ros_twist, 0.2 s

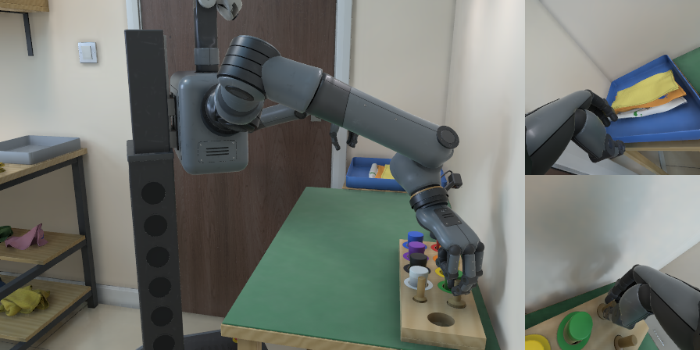R 363 -664 822, 3 -5 -100, 5 -100 6, 5, tips 17 34 124, 24 56 125, 6 55 125, -13 42 59. L 571 244 876, 17 -1 -99, -99 4 -17, 37, tips 17 -20 124, 26 -73 125, 6 -73 125, -15 -73 121. Base. Camera -157 -1297 1220, 26 93 -26, 96 -27 -1

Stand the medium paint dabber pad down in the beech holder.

right_twist: {linear: {x: 0.000, y: 0.000, z: 0.000}, angular: {x: 0.00, y: 0.00, z: 0.00}}
right_gripper: {position: 0.004}
right_thumb: {thumb_x: -0.004, thumb_y: -0.022, thumb_z: 0.006}
right_index: {index_x: 0.000, index_y: 0.022, index_z: 0.007}
right_middle: {middle_x: 0.000, middle_y: 0.000, middle_z: 0.000}
right_ring: {ring_x: 0.000, ring_y: 0.000, ring_z: 0.000}
left_twist: {linear: {x: 0.000, y: 0.000, z: 0.000}, angular: {x: 0.00, y: 0.00, z: 0.00}}
left_gripper: {position: 0.037}
left_thumb: {thumb_x: 0.000, thumb_y: 0.000, thumb_z: 0.000}
left_index: {index_x: 0.000, index_y: 0.000, index_z: 0.000}
left_middle: {middle_x: 0.000, middle_y: 0.000, middle_z: 0.000}
left_ring: {ring_x: 0.000, ring_y: 0.000, ring_z: 0.000}
cmd_vel: {linear: {x: 0.000, y: 0.000}, angular: {z: 0.00}}
